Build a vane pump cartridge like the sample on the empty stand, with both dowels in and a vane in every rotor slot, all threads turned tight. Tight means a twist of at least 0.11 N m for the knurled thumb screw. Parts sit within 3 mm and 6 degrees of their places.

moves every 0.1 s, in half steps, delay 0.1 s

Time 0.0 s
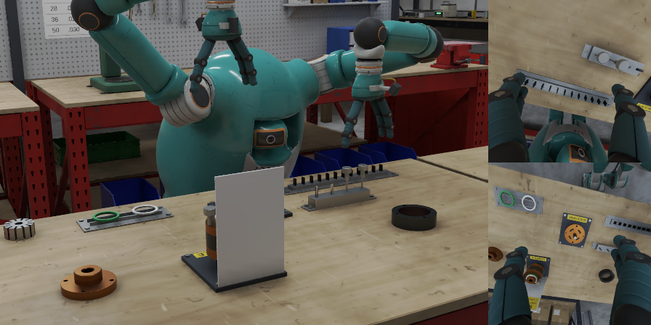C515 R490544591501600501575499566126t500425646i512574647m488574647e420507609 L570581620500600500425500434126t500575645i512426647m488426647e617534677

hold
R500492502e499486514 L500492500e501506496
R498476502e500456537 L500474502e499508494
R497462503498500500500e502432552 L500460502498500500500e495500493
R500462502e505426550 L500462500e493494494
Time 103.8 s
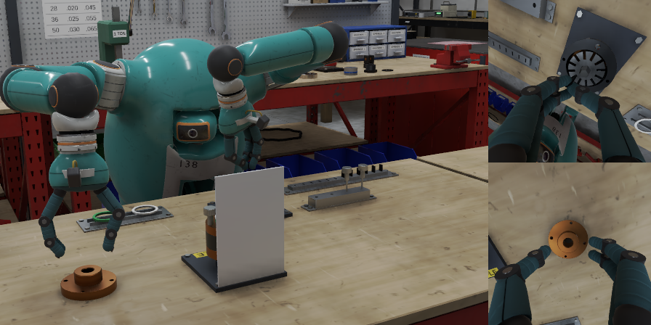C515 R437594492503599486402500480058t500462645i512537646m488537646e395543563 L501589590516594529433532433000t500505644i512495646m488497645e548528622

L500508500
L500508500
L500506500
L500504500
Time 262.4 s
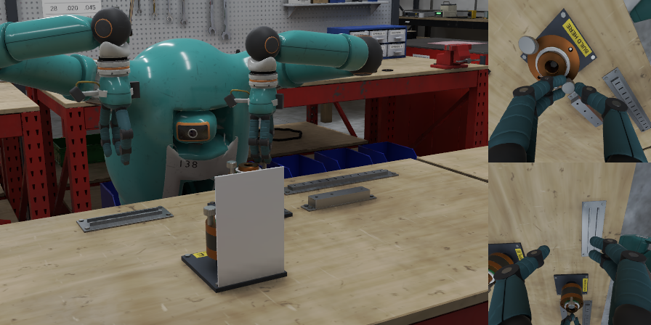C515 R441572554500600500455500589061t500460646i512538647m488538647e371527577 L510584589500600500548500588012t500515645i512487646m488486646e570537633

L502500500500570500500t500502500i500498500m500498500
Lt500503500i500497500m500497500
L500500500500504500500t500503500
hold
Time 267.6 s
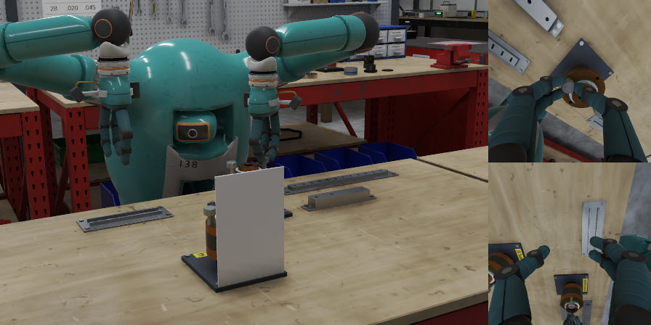C515 R441572554500600500455500589061t500460646i512538647m488538647e371526577 L510583588500600500440500420011t500514645i512486646m488486645e568524636

L500500502500614500500
L500500502500616500500
L502500502500616500500
L502500502500614500500e502510498
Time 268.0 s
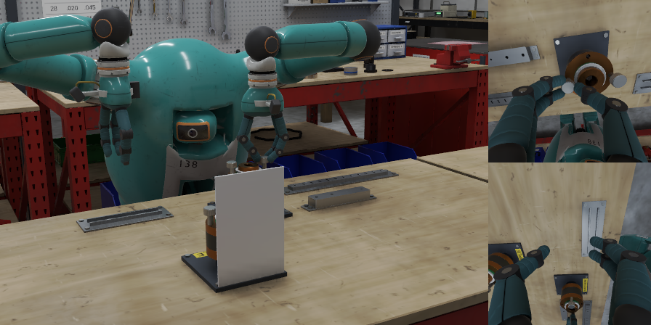C515 R441572554500600500455500589061t500460646i512538647m488538647e371526577 L510583588500600500400500493011t500515645i512486646m488486645e569529634

L502500502500616500500
L502500502500616500500
L502500502500616500500
L502500500500616500500
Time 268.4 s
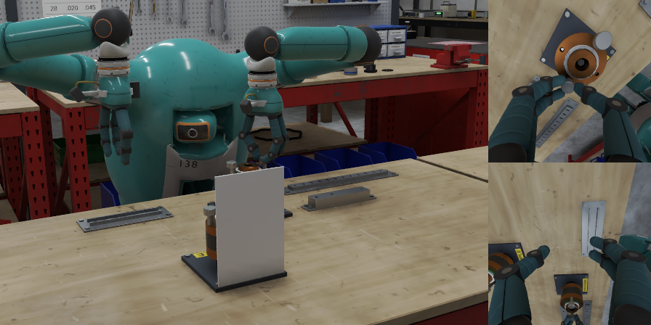C515 R441572554500600500455500589061t500460646i512538647m488538647e371526577 L510583588500600500429500571011t500514645i512486646m488486645e569532634

L504500500500614500500
L504500500500616500500e504512500
L502500500500616500500
L502500498500616500500t500493497i500505498m500505498
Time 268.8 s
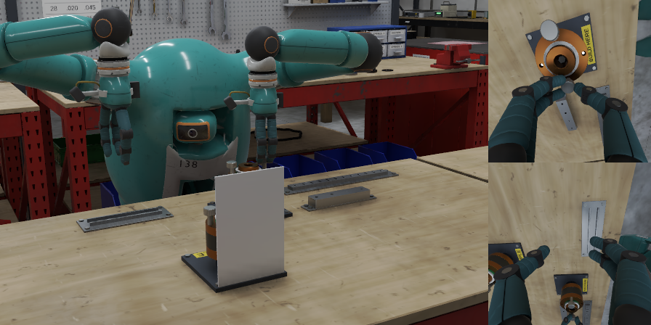C515 R441572554500600500455500589061t500460646i512538647m488538647e371527577 L510583589500600500506500600011t500514645i512486646m488486645e570535633

L502500498500616500500t500498499i500502499m500502499
L502500498500608500500t500501500i500499500m500499500
L502500500500568500500t500502500i500498500m500498500
L500500500500526500500t500502500i500497500m500497500
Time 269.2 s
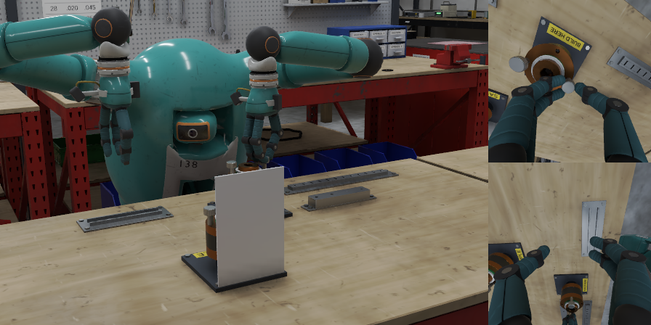C515 R441572554500600500455500589061t500460646i512538647m488538647e371526577 L511583588500600500570500571015t500517645i512485646m488485646e570539633

L500500500
hold
L500500500500492500500t500501500i500499500
L500500500500452500500t500502501i500498501m500499501e498484502
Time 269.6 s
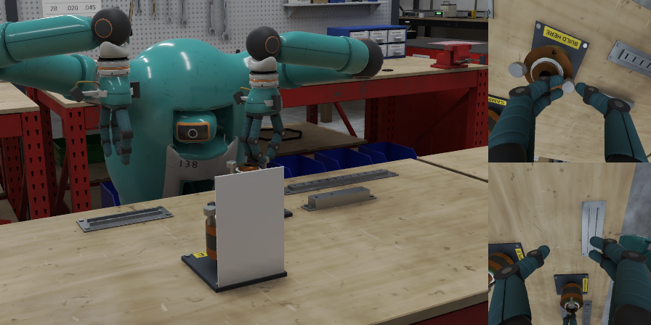C515 R441572554500600500455500589061t500460646i512538647m488538647e371526577 L511583588500600500570500571018t500518645i512483646m488482645e570539633

L500498500500410500500
L498498500500388500500m500499501
L498500500500386500500t500501500m500499500
L498500500500384500500t500501500i500499500
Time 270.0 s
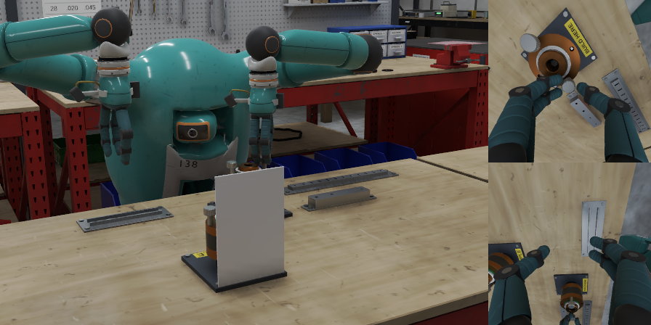C515 R441572554500600500455500589061t500460646i512538647m488538647e371526577 L510583588500600500503500600021t500520646i512481647m488481646e570535633

L498500500500384500500
L498500500500384500500e498480504
L500498500500384500500
L500498498500384500500
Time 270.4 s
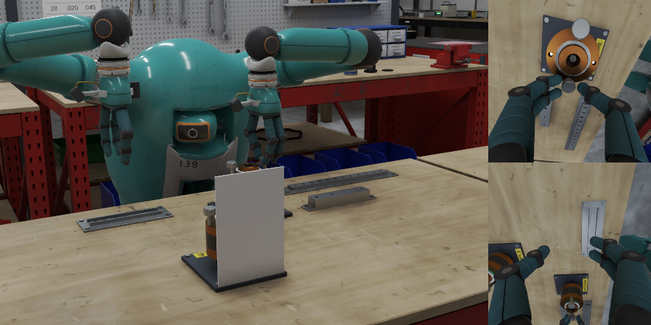C515 R441572554500600500455500589061t500460646i512538647m488538647e371526577 L510583588500600500427500568022t500520646i512481647m488481646e569532634

L500500498500384500500
L500500498500384500500e496478504
L500500498500384500500
L500500500500384498500
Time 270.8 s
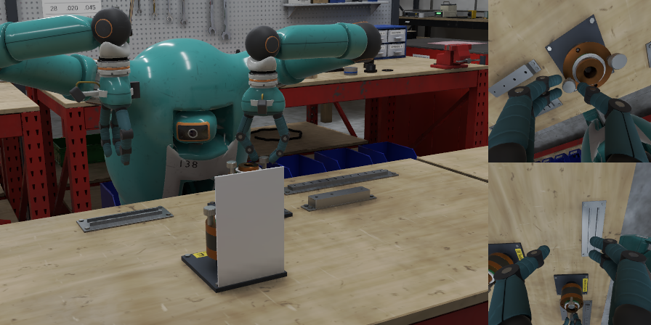C515 R441572554500600500455500589061t500460646i512538647m488538647e371527577 L510583588500600500401500489023t500520646i512481647m488481646e569528635

L500500500500386498500
L500500498498386500500
L500500498498384500500e494476506
L502500500500384500500
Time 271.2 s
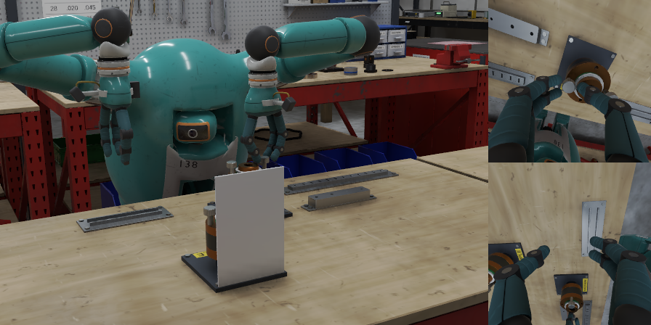C515 R441572554500600500455500589061t500460646i512538647m488538647e371527577 L510583588500600500443500418023t500520646i512481647m488481646e568524636

L502498500500384500500
L502500500500384500500
L502500500500386500500
L502500500500386500500e492476506
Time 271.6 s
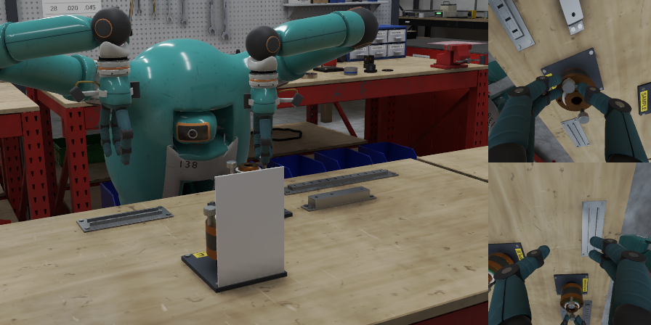C515 R441572554500600500455500589061t500460646i512538647m488538647e371527577 L511583588500600500525500403023t500520646i512481647m488481646e567520637

L500500500500384500500
L500500502500384500500
L500500502500384500500
L502500502500384500500e488470508
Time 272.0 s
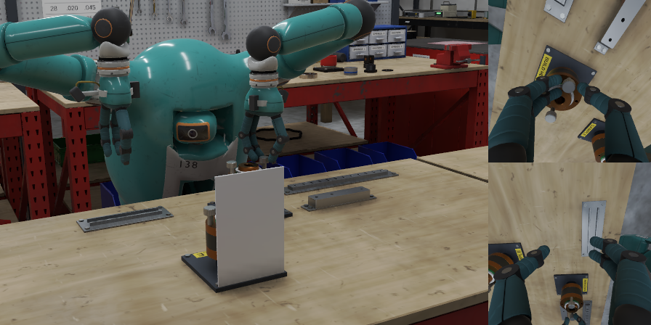C515 R441572554500600500455500589061t500460646i512538647m488538647e371527577 L511583588500600500589500455023t500520646i512481647m488481646e565515638

L500500500500384500500t500495500i500504500m500503500
L500498502500386500500i500505500m500504500
L500500502500392500500t500495500i500505500m500504500
L500500500500432500500i500505500m500504500
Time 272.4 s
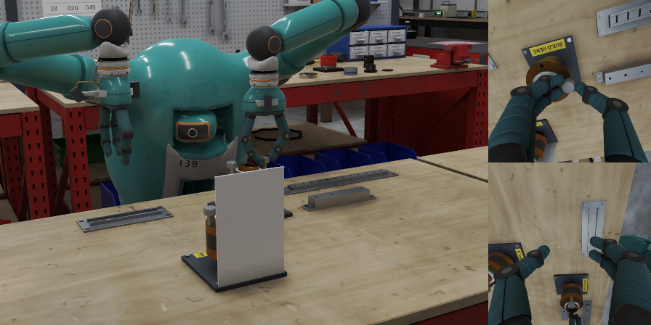C515 R441572554500600500455500589061t500460646i512538647m488538647e371526577 L511583588500600500593500536015t500516646i512484647m488484646e563509640

L500500500500474500500t500500499i500501500m500504500
L500500500t500498499i500501500m500501500
Lt500489496i500507497m500506498
L500500500500508500500t500481492i500513494m500512495
